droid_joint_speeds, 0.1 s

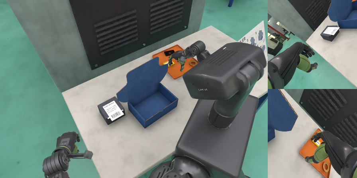R joints -13 34 45 116 44 -87 -3, 338 -518 107, 1 1 -100, 96 -27 1, 69, tips 15 5 124, 24 89 126, 6 89 125, -10 40 66, -21 39 60. L joints 51 61 -48 106 86 -55 -16, 498 219 183, 12 -13 -98, -63 75 -18, 32, tips 15 -23 124, 21 -70 125, 4 -70 125, -12 -71 122, -27 -73 109. Torso joints 443. Base. Camera 58 364 989, 37 -52 -77, -85 -52 -6

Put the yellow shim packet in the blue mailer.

[0.53, 0.22, -0.39, -0.81, -0.39, 0.29, 0.23, 0.28, 0.000, 0.000, 0.000, 0.000, 0.000, 0.000, 0.000, 0.000, 0.000, 0.000, 0.000, 0.000, 0.000, 0.000, 0.000, 0.00, 0.00, 0.00, 0.00, 0.00, 0.00, 0.00, 0.66, 0.000, 0.000, 0.000, 0.000, 0.000, 0.000, 0.000, 0.000, 0.000, 0.000, 0.000, 0.000, 0.000, 0.000, 0.000, 0.000, 0.000, 0.000, 0.00]
